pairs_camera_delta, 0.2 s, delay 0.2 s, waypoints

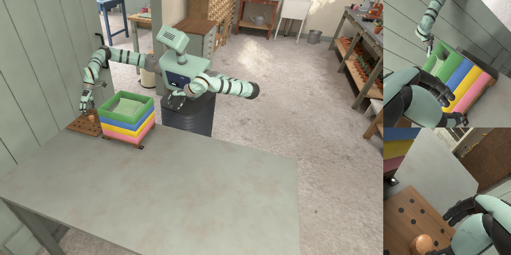R -587 -103 1282, -3 78 63, -32 59 -74, 52, tips 13 7 104, 18 72 105, 4 71 105. L -84 -107 1135, -25 79 55, 91 38 -13, 19, tips 13 -24 104, 17 -55 105, 4 -54 105. Base. Camera 858, 4 -77 -63

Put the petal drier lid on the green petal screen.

R: position x=+0 y=+4 z=+4 rotation rx=-0.1 ry=-0.8 rz=-0.5 thumb thumb_x=+0 thumb_y=+0 thumb_z=+0 index index_x=+0 index_y=+0 index_z=+0 middle middle_x=+0 middle_y=-1 middle_z=+0 | L: position x=+0 y=+0 z=+0 rotation rx=+0.1 ry=-0.1 rz=+0.0 grip=+1 thumb thumb_x=+0 thumb_y=+1 thumb_z=+0 index index_x=+0 index_y=+0 index_z=+0 middle middle_x=+0 middle_y=-1 middle_z=+0 | base forward=+0 left=+0 turn_left=+0.0
